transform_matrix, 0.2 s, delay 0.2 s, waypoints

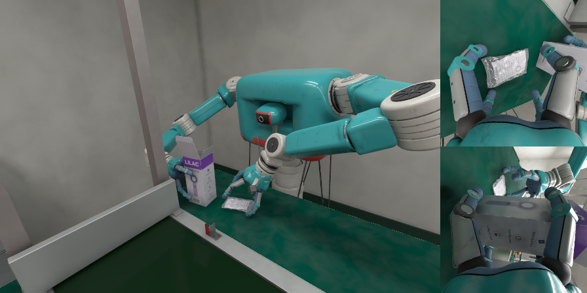R 459 -11 77, -36 91 -21, 61 40 69, 122, tips 0 -68 123, 67 0 123, 0 67 123, -67 0 123. L 384 121 36, 30 -48 -82, 91 -12 40, 107, tips 0 61 123, 60 0 123, 0 -60 123, -60 0 123. Base. Camera 769 593 435, -53 -78 -35, -81 58 -7
right matrix: -0.708 0.609 -0.358 0.459 -0.119 0.398 0.910 -0.011 0.697 0.686 -0.209 0.077; gripper: 0.122; thumb: 0.000 -0.068 0.123; index: 0.067 0.000 0.123; middle: 0.000 0.067 0.123; ring: -0.067 0.000 0.123
left matrix: 0.296 0.906 0.301 0.384 0.868 -0.124 -0.481 0.121 -0.399 0.404 -0.823 0.036; gripper: 0.107; thumb: 0.000 0.061 0.123; index: 0.060 0.000 0.123; middle: 0.000 -0.060 0.123; ring: -0.060 0.000 0.123
base: 0.000 0.000 0.000

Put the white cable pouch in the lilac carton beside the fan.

right matrix: -0.707 0.610 -0.359 0.459 -0.119 0.398 0.910 -0.012 0.697 0.686 -0.209 0.076; gripper: 0.117; thumb: 0.000 -0.064 0.123; index: 0.064 0.000 0.123; middle: 0.000 0.064 0.123; ring: -0.064 0.000 0.123
left matrix: 0.293 0.907 0.302 0.384 0.868 -0.121 -0.481 0.121 -0.400 0.403 -0.823 0.032; gripper: 0.101; thumb: 0.000 0.056 0.123; index: 0.055 0.000 0.124; middle: 0.000 -0.055 0.124; ring: -0.055 0.000 0.123
base: 0.000 0.000 0.001
